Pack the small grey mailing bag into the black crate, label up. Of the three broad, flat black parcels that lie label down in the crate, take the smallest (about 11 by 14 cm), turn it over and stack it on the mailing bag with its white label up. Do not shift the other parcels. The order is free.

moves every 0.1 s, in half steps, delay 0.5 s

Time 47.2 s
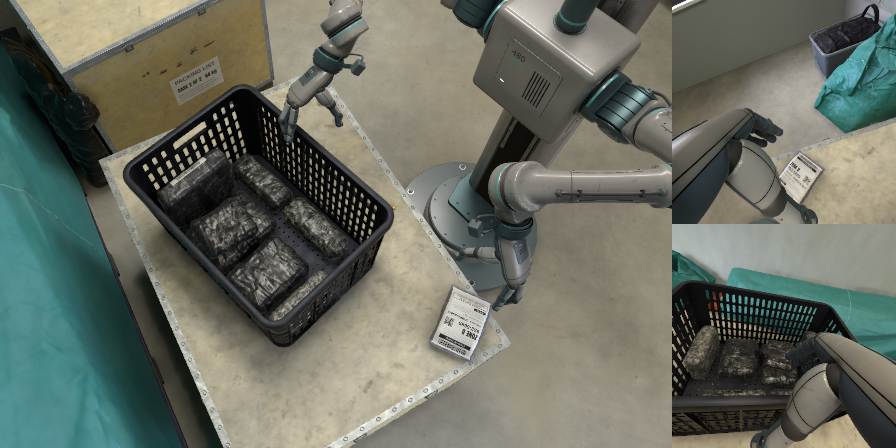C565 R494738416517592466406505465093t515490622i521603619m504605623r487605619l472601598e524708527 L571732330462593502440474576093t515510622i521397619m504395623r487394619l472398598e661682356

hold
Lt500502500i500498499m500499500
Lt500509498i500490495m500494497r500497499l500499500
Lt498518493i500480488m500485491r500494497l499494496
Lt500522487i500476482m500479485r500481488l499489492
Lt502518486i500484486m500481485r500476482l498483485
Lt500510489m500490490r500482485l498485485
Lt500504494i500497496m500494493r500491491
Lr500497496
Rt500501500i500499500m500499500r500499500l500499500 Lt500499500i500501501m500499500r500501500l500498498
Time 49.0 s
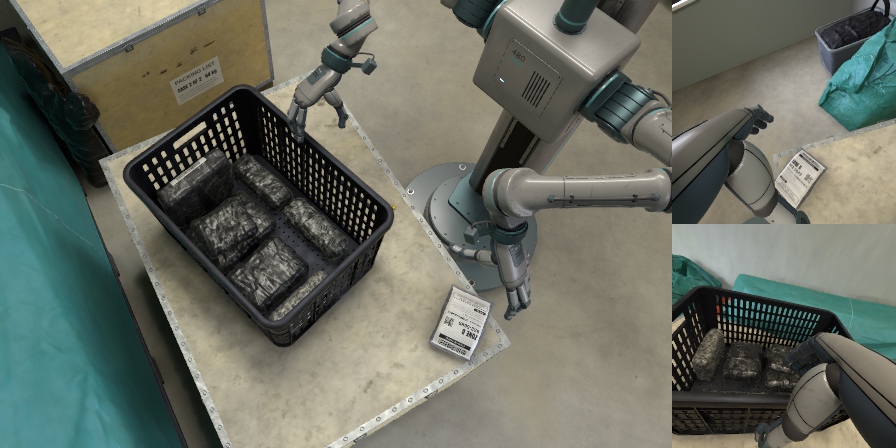C565 R499735414514593466408499460079t515501622i521594622m504595623r488594620l472595602e524707527 L571739330464593502435474572093t515533608i521375604m504373607r487373604l470382584e660683355

R519516463518482524500t500505500m500496500r500496500l500495502 L520604499488482484500t500501500i500499500
R518518465518484524500t500498500i500499500m500499500r500497500l500492502 L520602499485482481500i500499499
R517516469515486522500t501505499i500494500m500496499 L517588499485486484500
R513512477512490516500t500502500i500499500m500499500 L514568499488490487500
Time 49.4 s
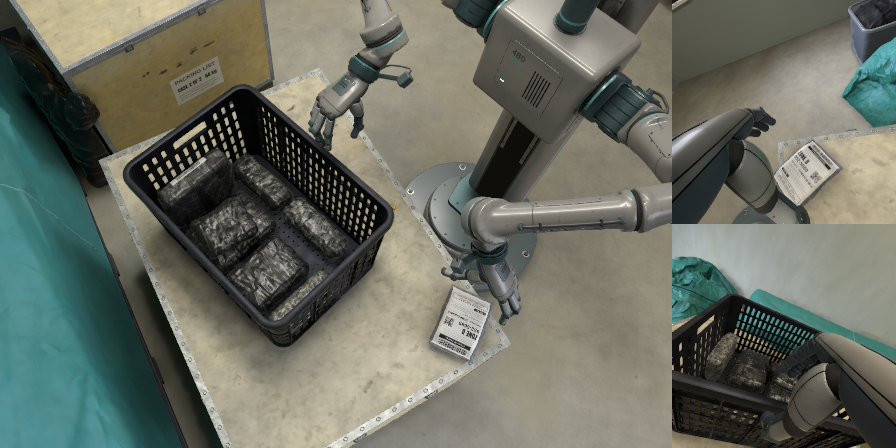C565 R509733406498597474417484446053t515512622i521578623m504581623r488581619l472588604e523702521 L575762330472596499422478558093t515528611i521379607m504375610r487377608l470383585e653689352

R509506487508494509500t500500499 L510540501493494493500
Rt500508499i500497500m500498500 L504514501497498497500
Rt500501500i500502500m500501500
R500500500500500500500m500501500
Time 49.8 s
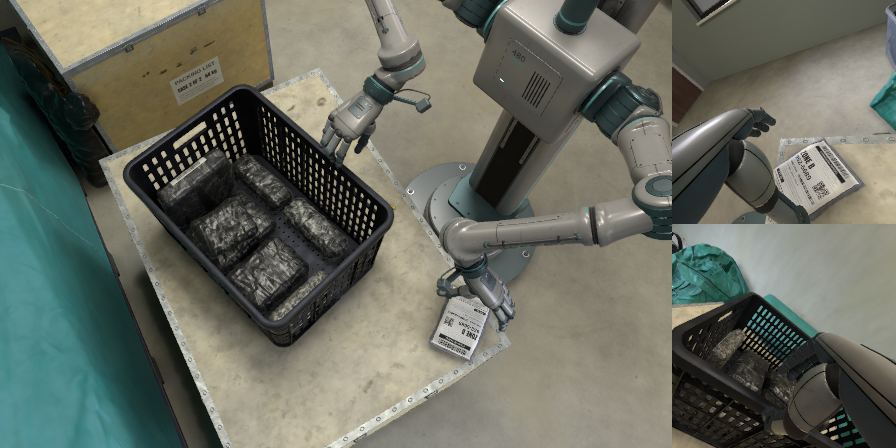C565 R513737399483598487428479434046t515515622i521576623m504577623r488577619l472581607e521696510 L579785330485598486412494548093t515528612i521379608m504377611r487377608l470383585e642696350

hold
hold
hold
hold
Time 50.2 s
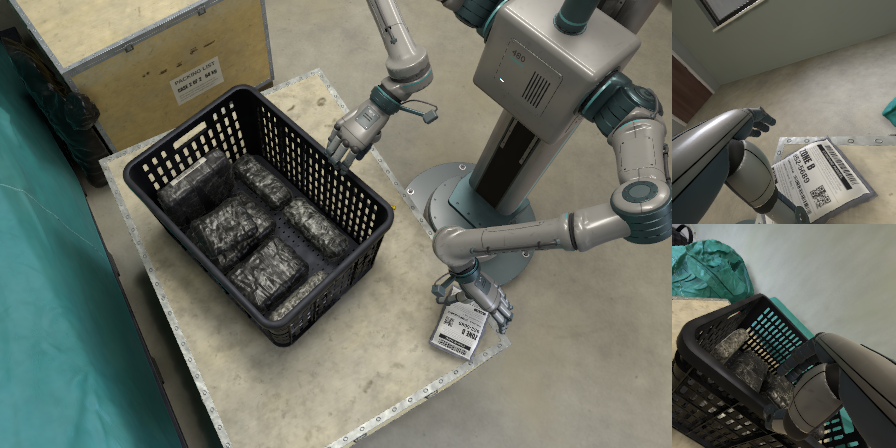C565 R514738396477597491432478430038t515521621i521573623m504575623r488577619l472578607e522693504 L581792330490598481411500545093t515528612i521379607m504377611r487377608l470383585e635701350

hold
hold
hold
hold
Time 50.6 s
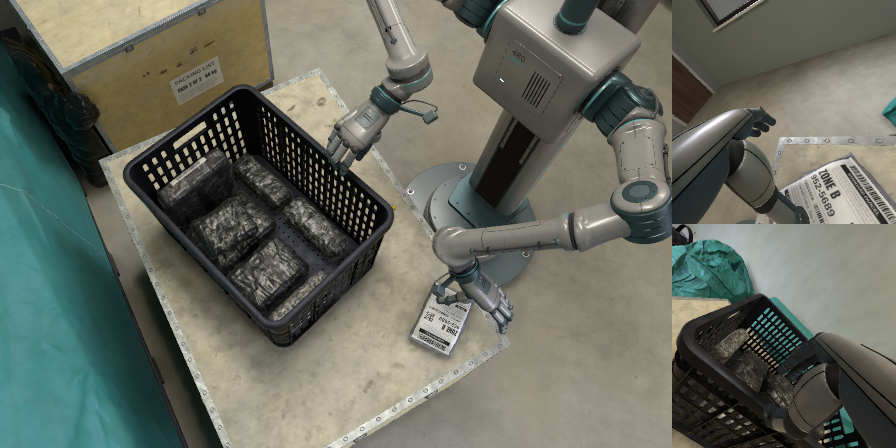C565 R514738396477597491432478430042t515520622i521576623m504576623r488577619l472578607e522693504 L581792330491598481411500545093t515528612i521379607m504377611r487377608l470383585e635701350

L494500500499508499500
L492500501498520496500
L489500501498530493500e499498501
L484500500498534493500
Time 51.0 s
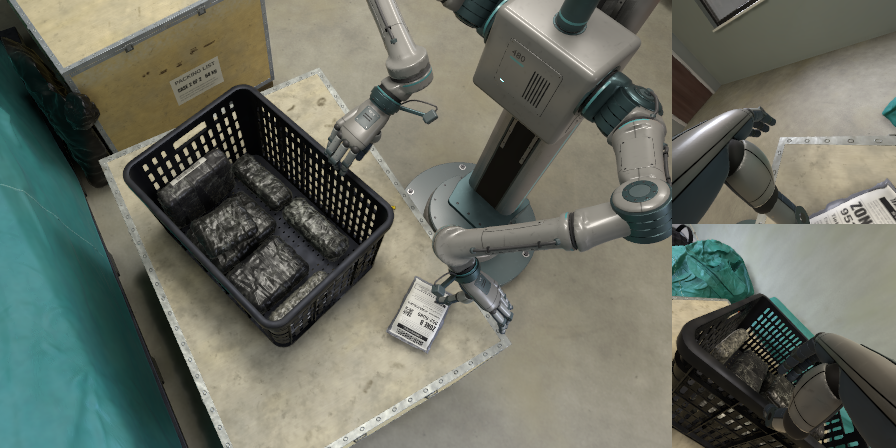C565 R514738396477597491432478430042t515519622i521576623m504576623r488577619l472578607e522693504 L581792330490598481411500545093t515528612i521379607m504377611r487377608l470383585e635701350

L483502498498536493500
L484500500498538493500
L484500500497538495500
L484500500495536493500
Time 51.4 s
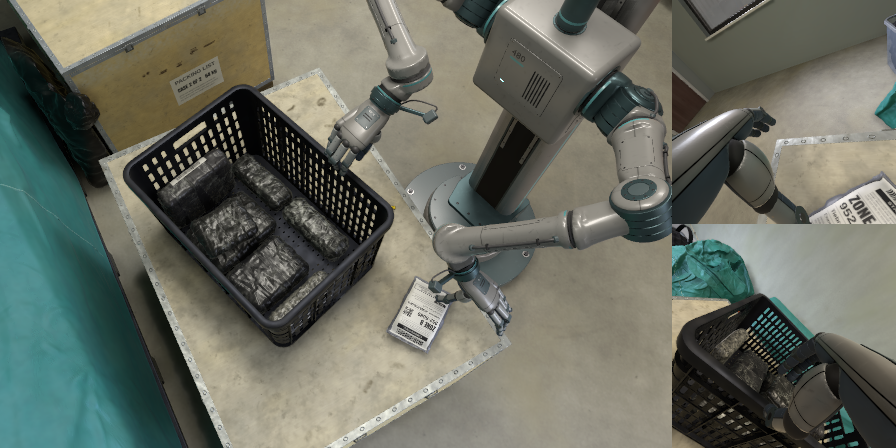C565 R514738396477597491432478430042t515519622i521576623m504576623r488577619l472578607e522693504 L580792330491598481416502553093t515528612i521379607m504377611r487377608l470383585e635700351

L484500500497536492500
L484500500498536493500
L484500500498536493500
L486500501498536493500
